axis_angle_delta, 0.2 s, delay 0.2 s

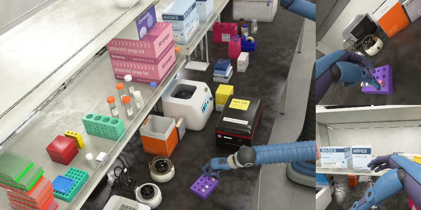R 581 -21 1404, 44 69 -58, 89 -25 38, 116, tips 15 -27 139, 23 111 142, 6 111 142, -11 111 137. L 555 1018 929, 28 2 -96, -93 -22 -28, 26, tips 15 -20 144, 24 -61 143, 6 -61 142, -9 -33 67. Camera 176 2025 2231, 42 -67 -61, -89 -42 -14

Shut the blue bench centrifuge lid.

right position: 0.0 0.0 0.0; rotation: 0.91 -0.35 0.21 0.1
left position: 0.0 -0.1 1.8; rotation: -0.42 0.84 -0.35 0.1; gripper: 2.9; thumb: 0.0 0.0 0.0; index: 0.0 -0.3 0.0; middle: 0.0 -0.2 0.0; ring: 0.0 0.1 0.4
